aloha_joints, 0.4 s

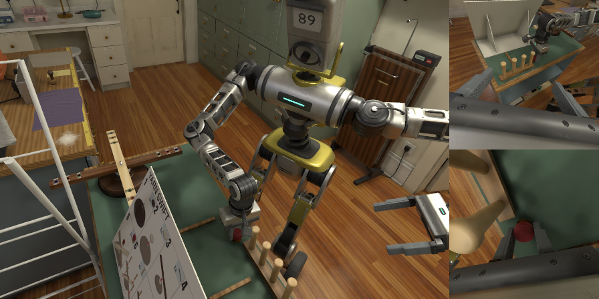R joints 64 4 -75 78 -118 96 10, 438 42 46, 0 0 -100, 86 -51 0, 34. L joints 60 110 -64 109 -22 63 -85, 352 365 285, 41 -77 -49, -90 -43 -7, 110. Torso joints 407. Base. Camera 873 288 783, -63 -45 -63, -62 79 5
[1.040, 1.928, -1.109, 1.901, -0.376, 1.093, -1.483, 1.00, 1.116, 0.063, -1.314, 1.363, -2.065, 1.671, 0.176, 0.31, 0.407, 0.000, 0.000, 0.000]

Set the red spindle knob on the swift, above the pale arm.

[1.040, 1.927, -1.112, 1.902, -0.376, 1.090, -1.486, 1.00, 1.161, 0.209, -1.243, 1.524, -1.991, 1.765, 0.068, 0.22, 0.408, 0.000, 0.000, 0.000]
